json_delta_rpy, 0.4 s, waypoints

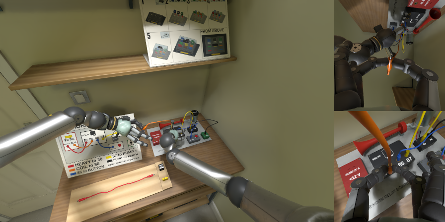R 712 -156 109, 73 -28 -63, -33 -94 3, 4, tips 0 -10 144, 23 78 145, 0 11 146, -23 78 145. L 624 17 266, 13 -81 -58, 99 17 0, 4, tips 0 13 129, 23 -77 145, 0 -8 131, -23 -78 145. Base. Camera 141 -15 791, 75 -14 -64, -18 -98 0

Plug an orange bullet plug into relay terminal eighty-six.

{"right": {"position": {"x": 36.0, "y": -13.6, "z": -4.0}, "rotation": {"roll": 0.0, "pitch": -0.4, "yaw": -0.2}, "grip": 0.00, "thumb": {"thumb_x": 0.0, "thumb_y": 18.6, "thumb_z": -10.0}, "index": {"index_x": 0.0, "index_y": -0.1, "index_z": 0.1}, "middle": {"middle_x": 0.0, "middle_y": -30.4, "middle_z": -17.3}, "ring": {"ring_x": 0.0, "ring_y": -0.7, "ring_z": 0.4}}, "left": {"position": {"x": 30.2, "y": -7.6, "z": -14.1}, "rotation": {"roll": -0.6, "pitch": -0.3, "yaw": 0.5}, "grip": 0.00, "thumb": {"thumb_x": 0.0, "thumb_y": -4.0, "thumb_z": -3.0}, "index": {"index_x": 0.0, "index_y": 0.1, "index_z": -0.1}, "middle": {"middle_x": 0.0, "middle_y": 7.0, "middle_z": -4.0}, "ring": {"ring_x": 0.0, "ring_y": 0.1, "ring_z": 0.1}}}
